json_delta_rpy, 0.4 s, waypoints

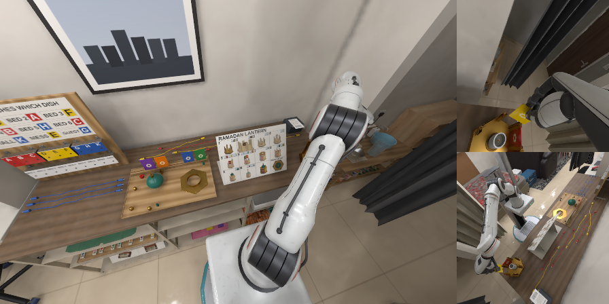R 465 -643 1055, -3 -1 -100, -41 -91 2, 0, tips 21 57 177, 33 75 178, 9 76 178, -15 60 80, -31 60 72. Base. Head -15 48. Camera 18 132 1597, 65 -17 -74, -26 -97 0

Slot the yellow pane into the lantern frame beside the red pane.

{"arm": {"position": {"x": 1.8, "y": -6.4, "z": -85.2}, "rotation": {"roll": -1.0, "pitch": -0.9, "yaw": -2.0}, "thumb": {"thumb_x": 3.4, "thumb_y": 25.3, "thumb_z": -9.9}, "index": {"index_x": -2.6, "index_y": -12.9, "index_z": -4.9}, "middle": {"middle_x": -0.8, "middle_y": -11.0, "middle_z": -5.8}, "ring": {"ring_x": -0.2, "ring_y": -0.3, "ring_z": 0.2}, "little": {"little_x": 0.9, "little_y": -0.8, "little_z": 0.2}}, "head": {"pan": -0.1, "tilt": 0.0}}
